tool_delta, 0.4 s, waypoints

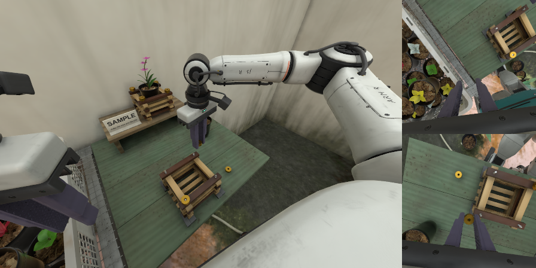R -8 367 347, 0 100 0, -68 0 -74, 24. L -211 256 67, -1 100 0, 97 1 22, 35. Base. Camera 1305, 0 68 73, 100 0 0

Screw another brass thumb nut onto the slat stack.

R487531502500500465476 L500500500500500500500 B500500500
